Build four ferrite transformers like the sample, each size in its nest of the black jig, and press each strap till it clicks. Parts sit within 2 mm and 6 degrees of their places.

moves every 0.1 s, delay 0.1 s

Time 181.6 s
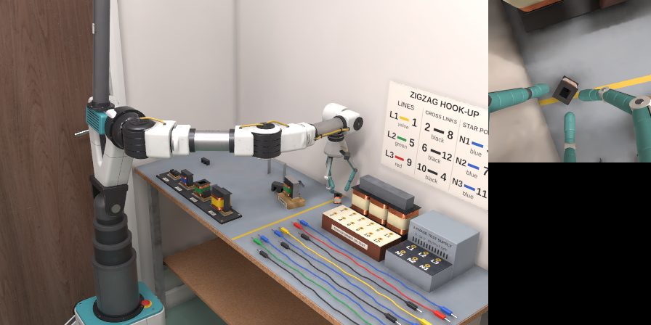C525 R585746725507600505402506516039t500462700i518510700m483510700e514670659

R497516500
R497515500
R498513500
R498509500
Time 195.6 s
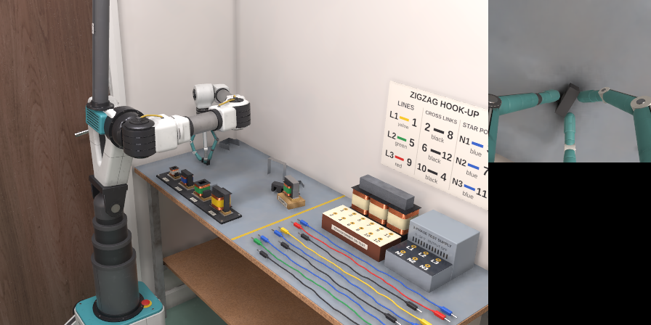C525 R459755810500600500422500437031t500477699i518511699m481511698e492674728

Rt500503501m504498500
Rt500503501
Rt500503501m500500501
Rt500504500
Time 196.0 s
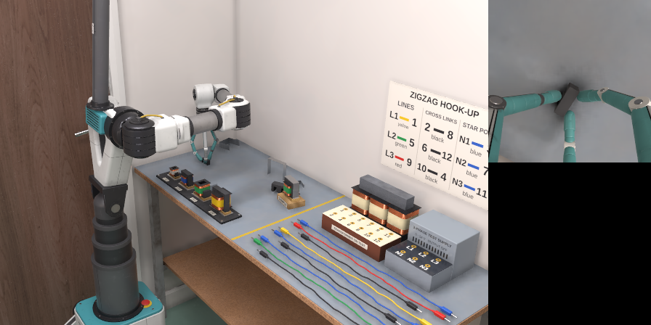C525 R459755810500600500422500437024t500481700i516509699m485509699e492674728

Rt500505500
Rt500505500i500500501
Rt500505499i500499501m501499499
Rt500507499i499497501m501498499
Rt500508498i499496500m501497499
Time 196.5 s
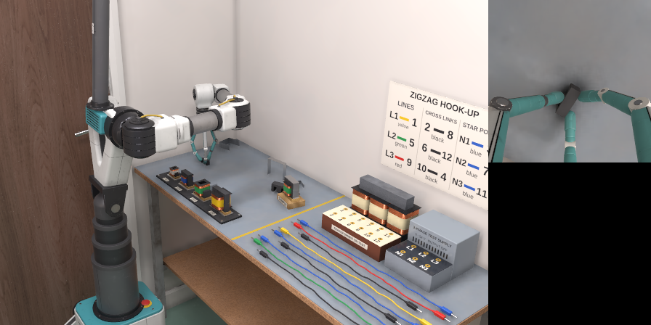C525 R459755810500600500422500437022t500485701i516510700m485510700e492674728

Rt500509497i498495499m501495499
Rt500509497i499494498m501494499
Rt500509497i500493498m501493498
hold
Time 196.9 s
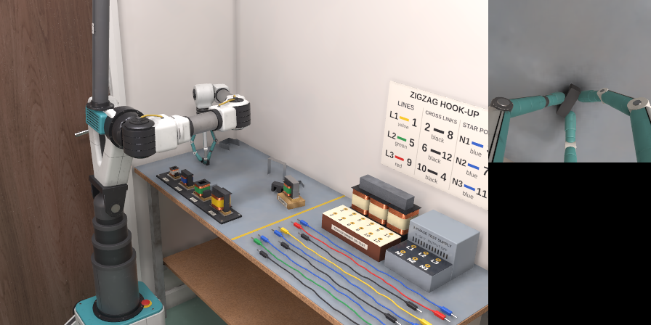C525 R459755810500600500422500437021t500486701i515510700m485510700e492674728

hold
R498498500
R498492500
R498484499500500501500
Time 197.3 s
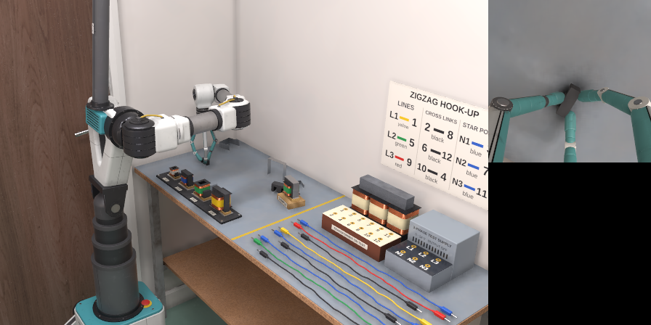C525 R459755810500600500422500437021t500486701i516509700m485510699e492673728

R497474497500500502500
R495466493501500503500
R491462487501501504500
R486462480502501505500
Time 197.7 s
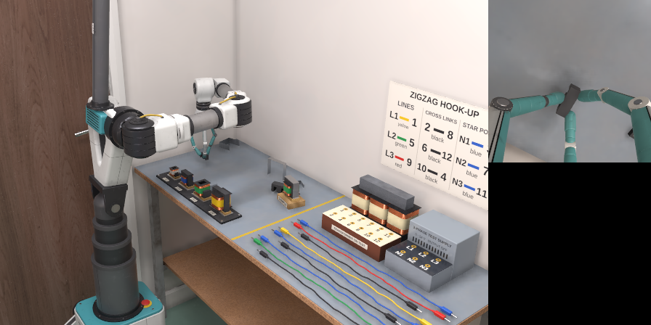C525 R458747809498600500422498437021t500486701i516509700m485510699e493671726

R480467471502502507500
R474473463502502509500e520494470
R470482455502503510500
R466489451502503511500
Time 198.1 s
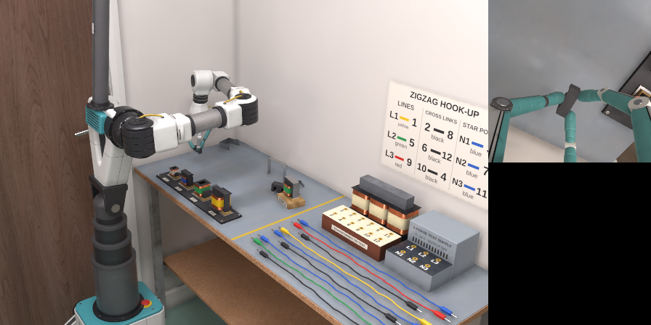C525 R451736799490599504421494439021t500486701i516509700m485510699e499667719

R464496448502503511500
R465499449502503510500
R467503452501502509500
R469505458501501507500
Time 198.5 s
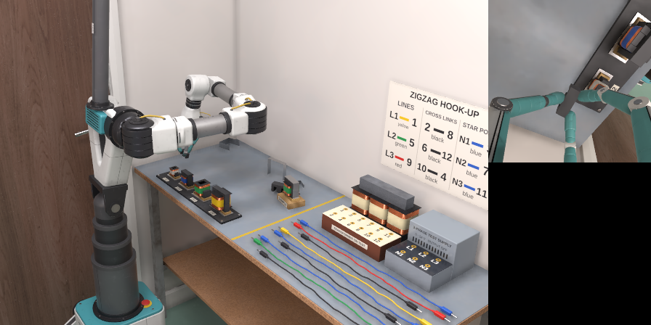C525 R439735783479597507420487441021t500486701i516509700m485510699e506669707

R476509469500501505500
R484511480
R491509489
hold
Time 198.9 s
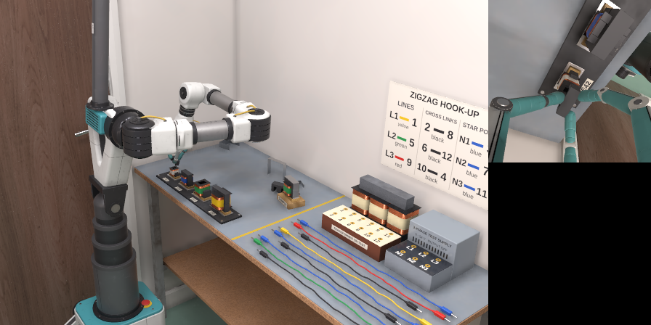C525 R432738773474596508420483442021t500486701i516509700m485510699e508674700

hold
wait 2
R499502501500500499500
R499504501500501498500
R499506502500501497500
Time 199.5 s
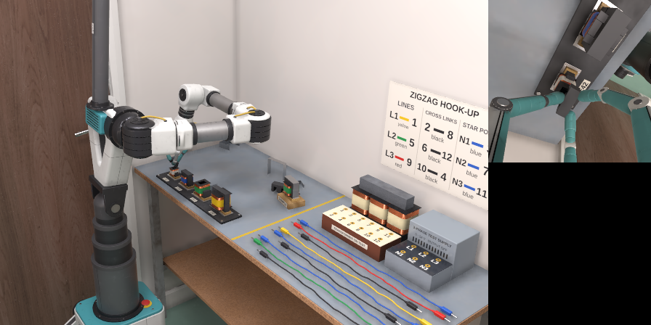C525 R431739772473596508420483442021t500486701i516509700m485510699e509675700

R498506502500501497500
R498505501
hold
R499502500
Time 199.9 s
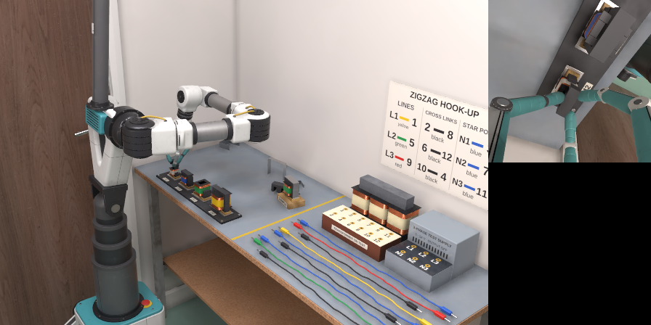C525 R431741772476597508419485443021t500486701i516509700m485510699e508674701

R499502500
R498502501
hold
R497500502
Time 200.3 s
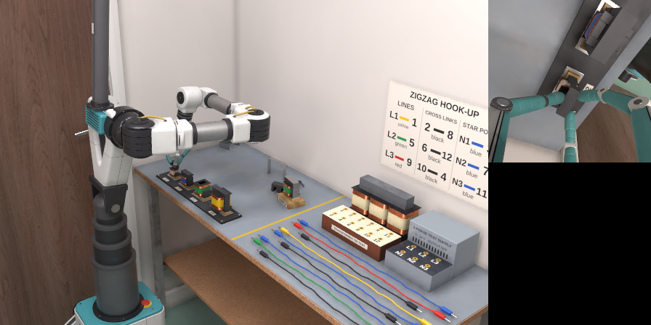C525 R431742772477597508419485443021t500486701i516509700m485510699e508675701

hold
R498500502
hold
R499500501
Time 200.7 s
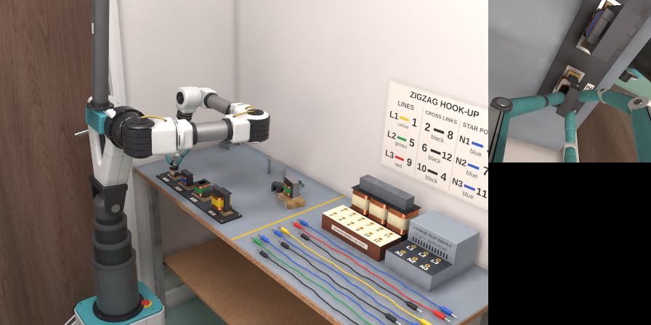C525 R431742773477597508419485443021t500486701i516509700m485510699e508675702

R500500501
hold
R500499501500500498500
R497500502498500492500
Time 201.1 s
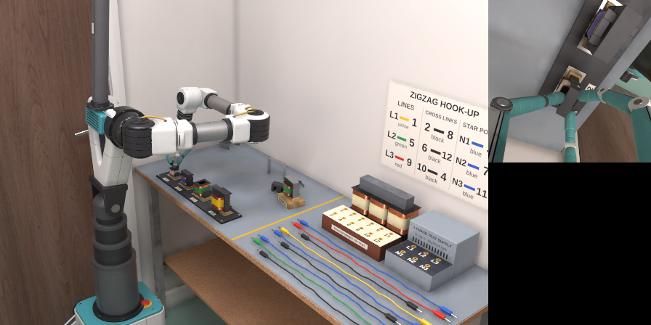C525 R431743773477597508419485443021t500486701i516509700m485510699e508675702

R493500503496499485500
R489501504494499479500
R489502503494498477500
R491502502496499483500
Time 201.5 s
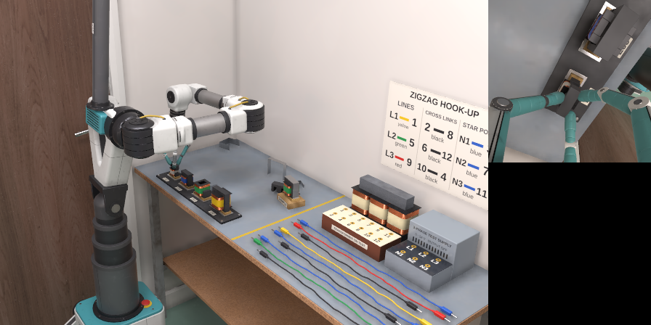C525 R431743774493600504418496442021t500486701i516509700m485510699e504669711

R495503500
R498504499
R498504498499501499500
hold
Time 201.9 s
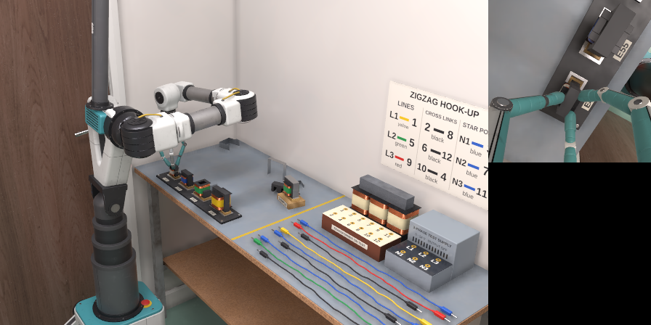C525 R430745774504600501419504442021t500486701i516509700m485510699e498664720

hold
R499500500500500500500i499499500m500499501
R499500500i498499500m500498501
Rm500496501
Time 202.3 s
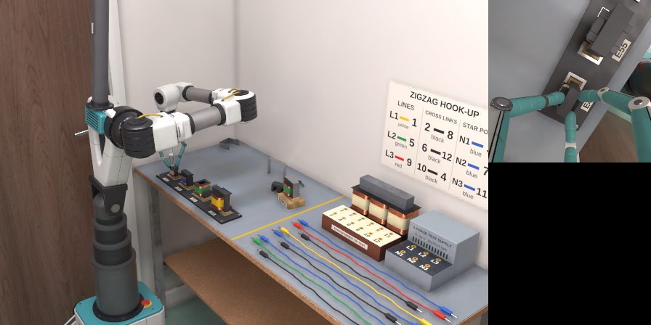C525 R430745773504600501418504442021t500487700i516511700m485511699e498664720

Rt500507498i498495499m500493501
Ri498492498m501492500
Rt500503499i499496499m500496500
R499500500t500501500i500501501m500501500
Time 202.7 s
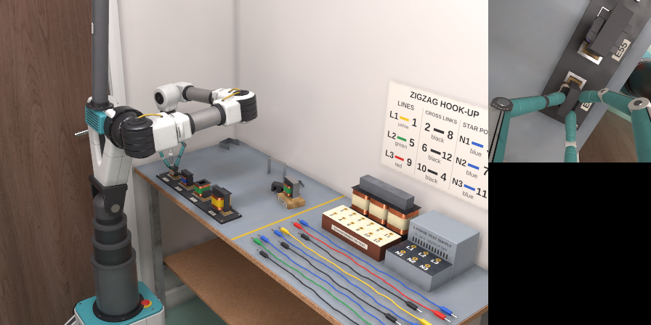C525 R430745773504600501418503442020t500487701i515510700m485510700e498664720

Rt500500499i501502501m499502500
R499499500t500499500i502502500m498502500
R500494500500501500500t500498500i503501500m497501500
R501486500500502500500t500497500m496502500
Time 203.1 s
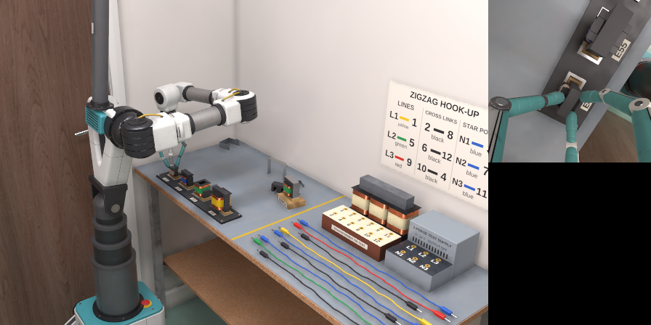C525 R430745773504600501418503442024t500485700i517513700m484512700e498664720

R511480498500506500500t500490499i507503499m492503499
R526479494500510500500t500486499i511504499m489505499
R543483490500514500500t500484499i514506499m486506499
R557489486501518500500t500484500i514507500m486507500
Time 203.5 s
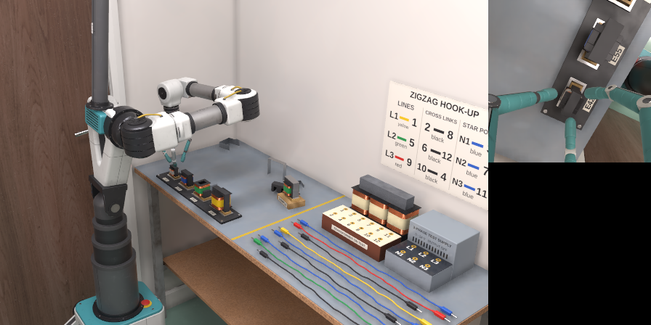C525 R435739772504600501414503449048t500472700i526516700m473517699e500662717

R564494484501520501500t500484500i515508500m486508500
R568497483501521501500t500484500i515508500m485508500
R569499483500521501500t500484500i515508500m485508500
R570499483500522500500t500484500i515508500m485508500
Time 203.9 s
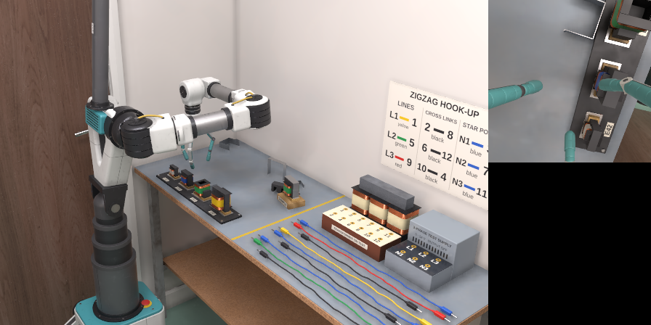C525 R456737767502600501405503469091t500450699i546527700m454527699e508662699

R569499483500522500500t500484500i514508500m486508500
R569499483500522500500t500484500i514508500m486508500e510501450
R570499483500522500500t500489500e507501454
R570499484500522500500i503502500m497502500e505501458
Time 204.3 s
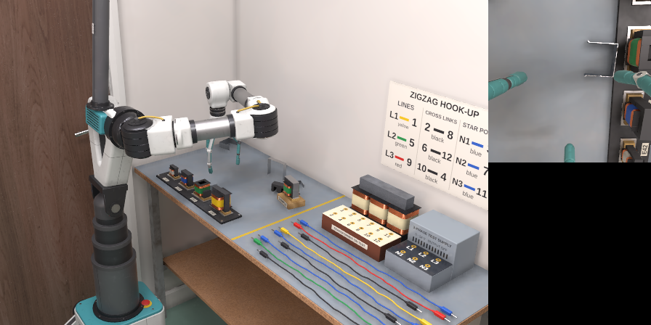C525 R479738761502600500400502494135t500428700i565537700m435537700e513663682

R570498484500521500500e503501463
R570499483500521500500
R570499483500521500500
R568501483500522500500
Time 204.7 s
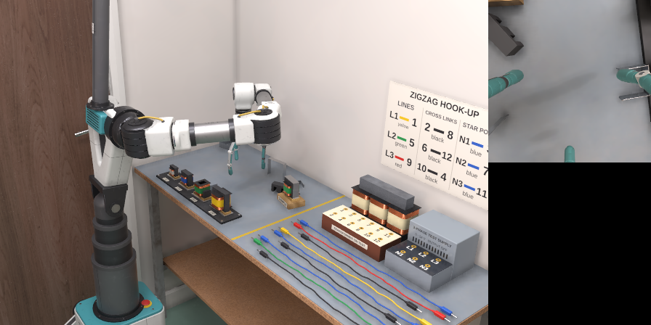C525 R503737756501600500402501518139t500425700i566538700m434538700e514663669

R564505485500521500500
R556512486500519500500
R542518490500515500500
R526522493500511499500
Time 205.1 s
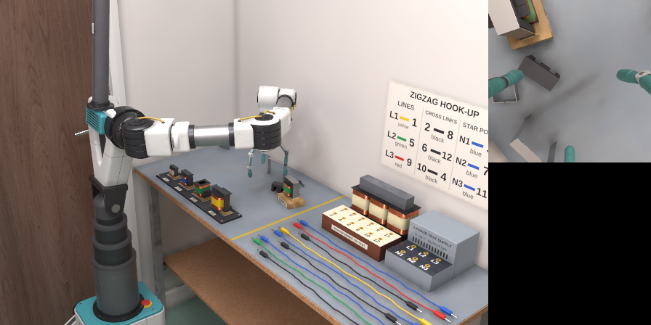C525 R524740751500600500409500540139t500425700i566538700m434538700e514665662

R512519497500507499500
hold
hold
hold
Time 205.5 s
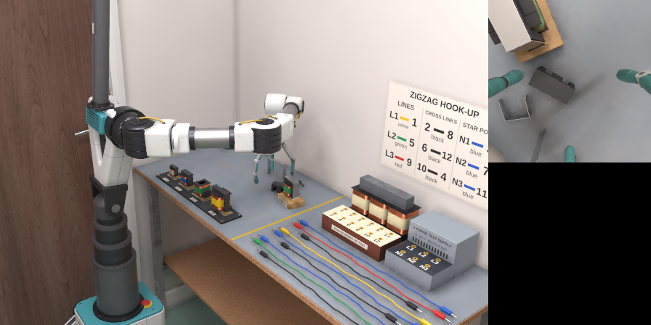C525 R529746749500600500412500548139t500425700i566538700m434538700e515668661

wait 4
R498498501
hold
hold
Rt500501500i492495501m508495501
hold
Ri492495501m508495501
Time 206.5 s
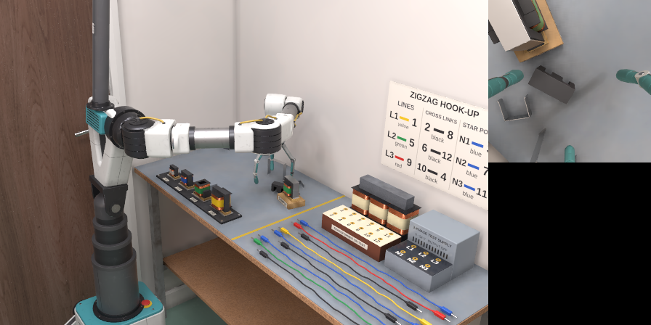C525 R529746750500600500412500548135t500425700i564537700m436537700e515668662

Ri492495501m508495501
Ri492495501m508495501
Ri492495501m509495501
Ri491495500m509495500
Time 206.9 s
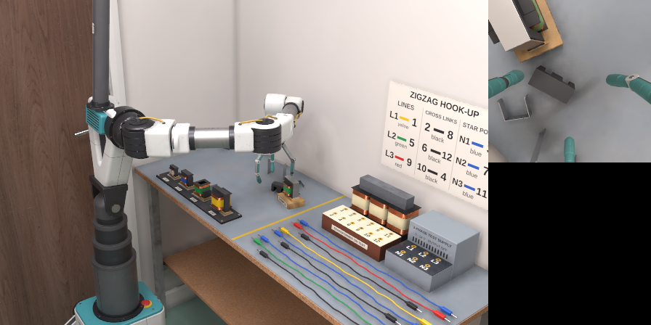C525 R529746750500600500412500548115t500426700i551529702m449529702e515668662

Ri491495500m509495500
Ri491495500m508495500
Ri492495500m508495500
Ri492495499m508495499
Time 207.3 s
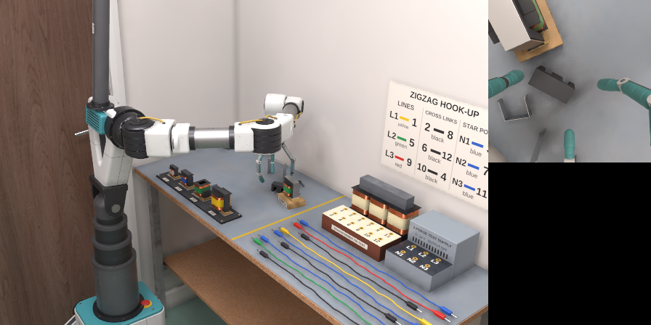C525 R529746750500600500412500548100t500426700i541523702m459523702e515668662

Ri492496499m508496499
Ri492496499m508496499
Ri492496499m507496499
R499503500i493496499m507496499
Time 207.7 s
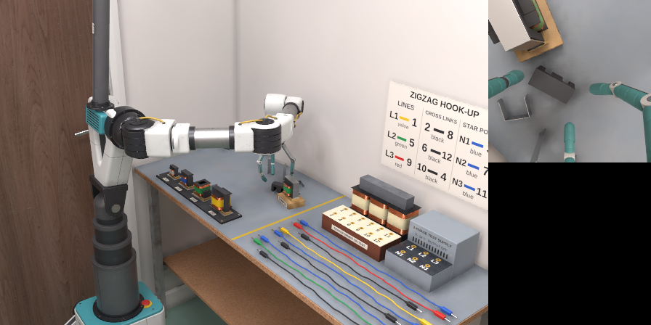C525 R529746750500600500412500548084t500426700i531518701m469518701e515668662

R498510499i494496499m506497500
R498516499i494497500m505497500
R498519499i495497500m505497500
R499516500i495497500m506497500
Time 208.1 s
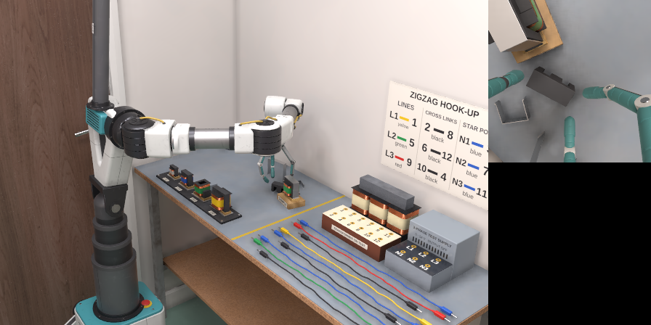C525 R529749749500600500412500548071t500426700i522513700m477513700e515669662

hold
hold
hold
R498499500
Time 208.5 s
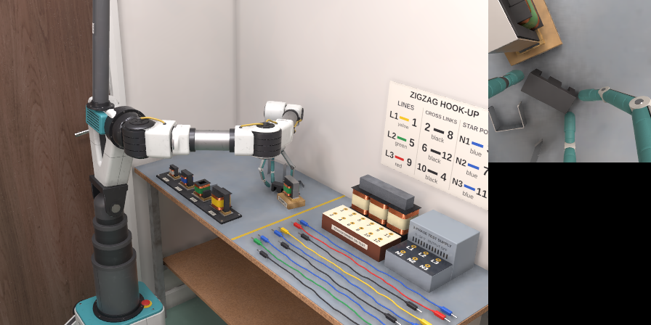C525 R529753749500600500412500548063t500426700i517510700m483510700e515671662

hold
Rt500508501i496498500m504497500
hold
Rt500507500i495497500m505497500
Rt500506500i495497500m504497500
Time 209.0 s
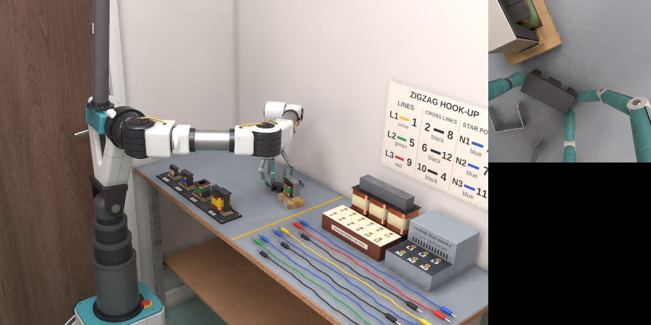C525 R529753749500600500412500548055t500432700i514508700m486508700e515671662

Rt500506500i495497499m506497499
Ri494496499m506495498
Ri494495498m507494497
Ri494493497m506493497
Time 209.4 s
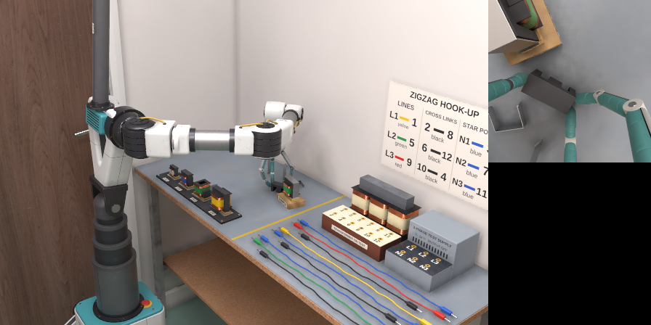C525 R528753749500600500412500548048t500433700i510507700m490507700e515671662

Ri495493497m505493497
Ri496492498m504492498
hold
hold
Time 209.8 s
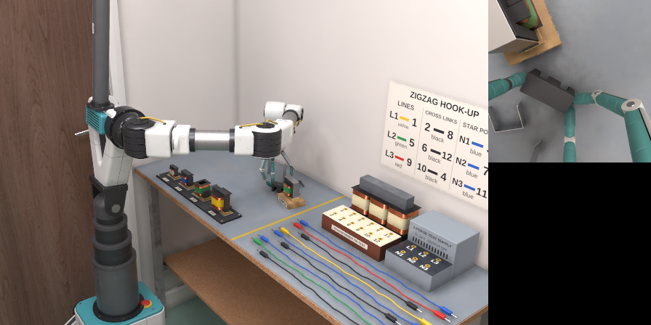C525 R528753749500600500412500548047t500431700i509505699m491505699e515671662

hold
R499497500
R499492500500497500500
R499486500500494500500
R498479500499488500500
R497476500499483500500
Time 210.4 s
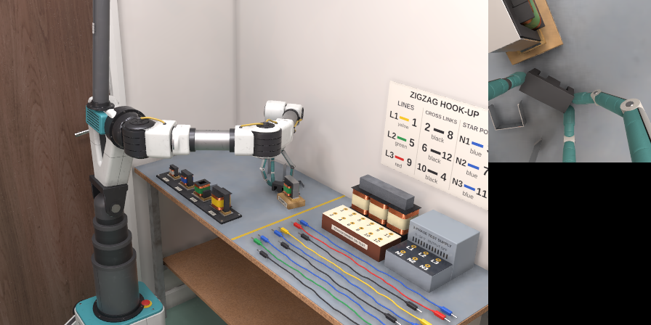C525 R529752749500600500411500545047t500431700i509504700m491504700e515671661

R495474500498479500500
R493472499498477500500
R491471499498475500500
R489472498497474500500e499485501
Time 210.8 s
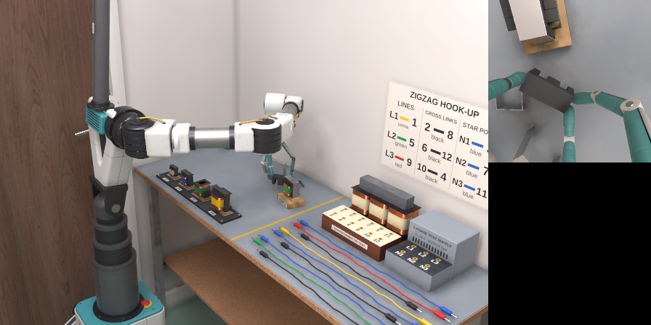C525 R528744749500600499403500525047t500431700i509504700m491504700e515667662

R486473496497473500500
R483473495497472500500
R479475494497470500500
R476476493497469501500
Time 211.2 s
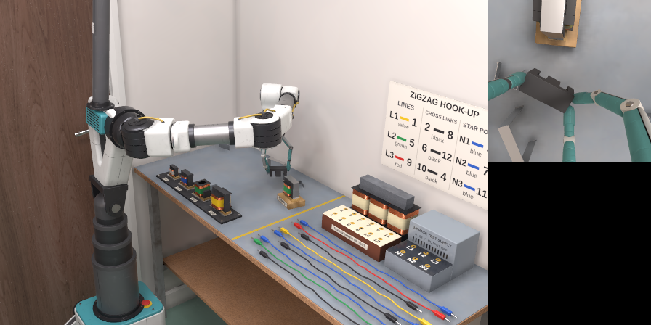C525 R523735747500600495400500491047t500431700i509504700m491504700e514662662

R472479492496468501500
R470481491496467502500
R467485490496466502500
R465487489496465503500
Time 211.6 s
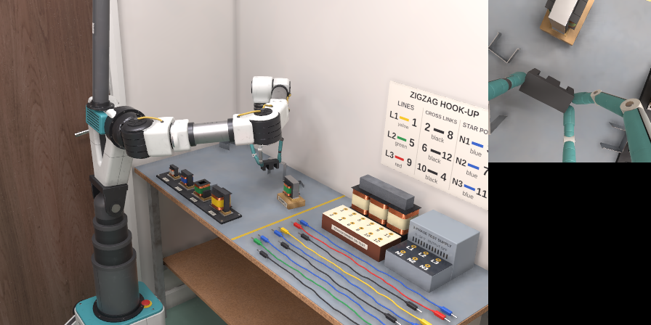C525 R516729745501600492408498460047t500431700i509504700m491504700e514660662

R463490488496464503500
R461492488496463504500
R459495487496462504500e500498497
R459496487496461505500e500498498
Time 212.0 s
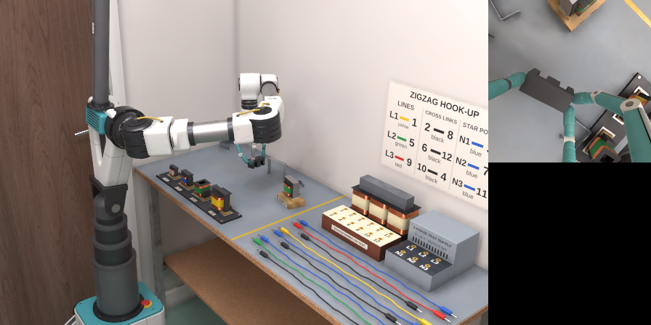C525 R505726741502599488432493427047t500430700i509504700m491504700e514658661

R458498487496460505500e500499501
R459499487495461505500e501501502
R460500487495462505500e501502504
R461500488495463506500e501502505
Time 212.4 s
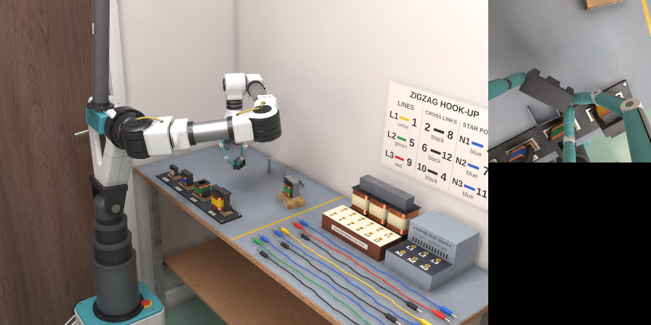C525 R491725736503599485471486405047t500430700i509504700m491504700e514658662

R462500488496465506500
R463500489496466506500e499495508
R464501489496467506500e499491507
R466502490496468506500e499493509
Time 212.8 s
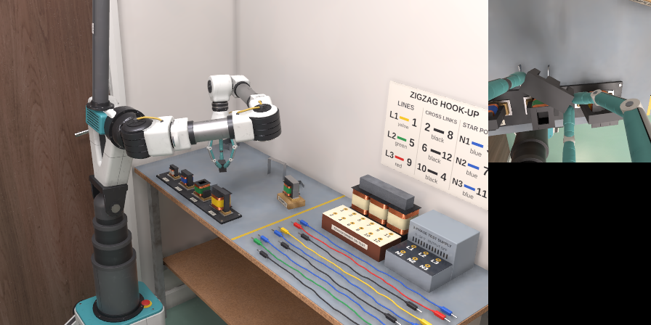C525 R479726732504598481513481403047t500430700i509504700m491504700e514657666

R468504490496470506500e500499509
R471505491496473506500e500504511
R478508493497479505500e501506506
R485509496498484504500
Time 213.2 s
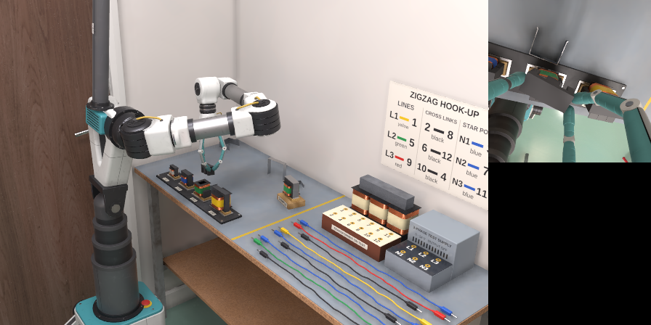C525 R469727729504597478547479414047t500430700i509504700m491504700e513656670

R491507498499491503500
hold
hold
hold
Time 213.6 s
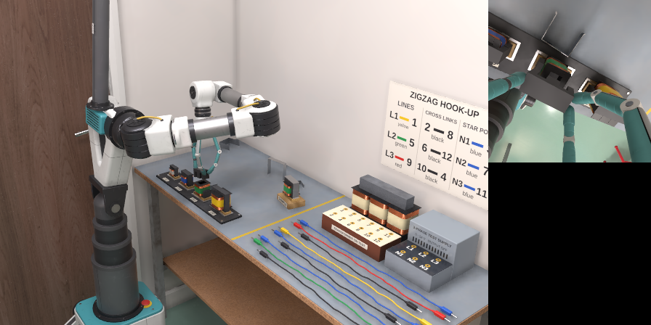C525 R465730727504597477559479422047t500430700i509504700m491504700e513657672

hold
R499501500
R500504500
R500506499499501500500
R500506499
